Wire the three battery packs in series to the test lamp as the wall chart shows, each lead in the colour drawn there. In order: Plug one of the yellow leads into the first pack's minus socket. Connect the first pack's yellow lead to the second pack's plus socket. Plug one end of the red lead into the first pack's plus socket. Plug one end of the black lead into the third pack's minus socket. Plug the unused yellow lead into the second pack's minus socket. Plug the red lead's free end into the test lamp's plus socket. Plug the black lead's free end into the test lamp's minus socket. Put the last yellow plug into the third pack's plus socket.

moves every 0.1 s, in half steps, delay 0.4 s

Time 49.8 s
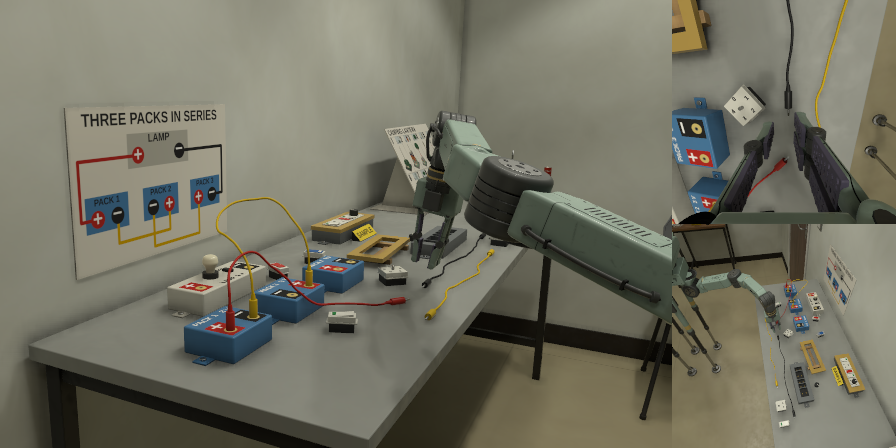C512 R547581549485599507588517456025e558537456

R509512518
R516528535501498502500
R521540544501496502500
R516544535
R507542520
R502532506
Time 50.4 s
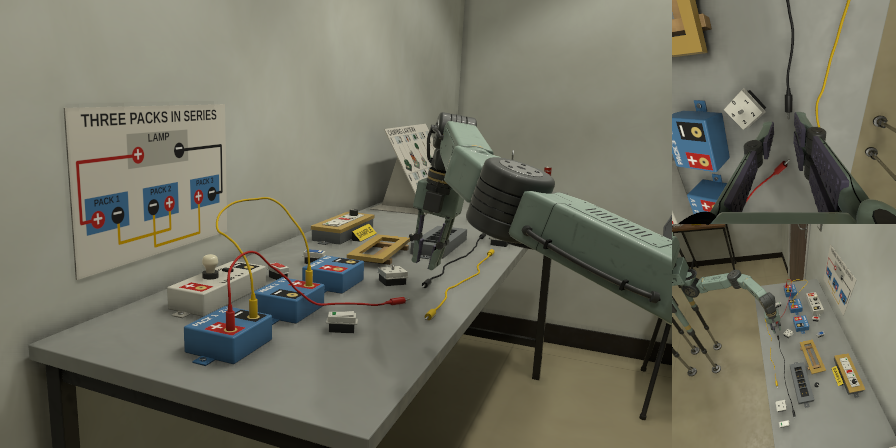C512 R548582551485599507588517456025e560537458

R501520502
R500510500
hold
hold
R500500500500500500475
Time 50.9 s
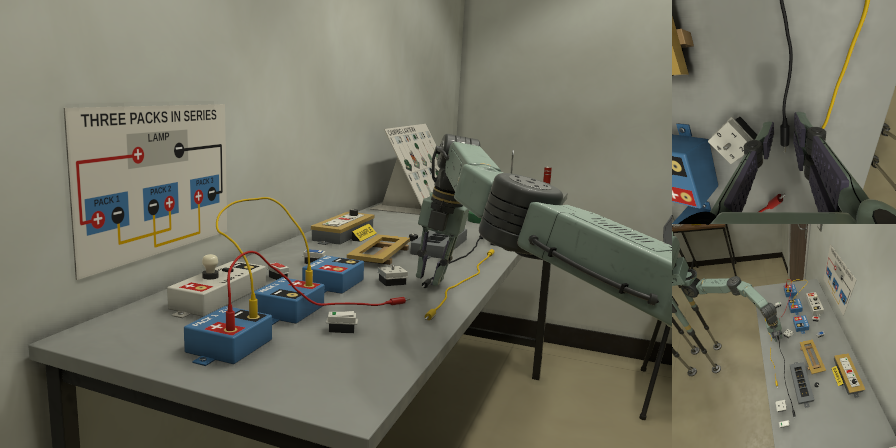C512 R551593558484598507589517458025e565543464

hold
R500502500
hold
hold
hold
